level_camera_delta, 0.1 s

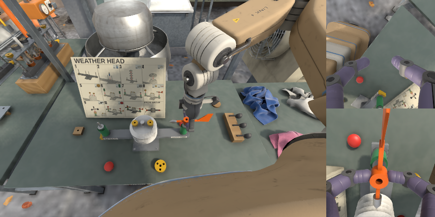R 92 447 259, 1 100 -1, 7 -1 -100, 18, tips 0 -19 129, 0 15 130. L -495 333 53, 0 100 0, -67 0 74, 33, tips 0 25 146, 0 -24 146. Base. Camera 598, 0 81 59, 100 0 0

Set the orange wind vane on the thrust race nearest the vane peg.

R500517500500500500485t500515492i500476484 L500500500500500500501 B500500500
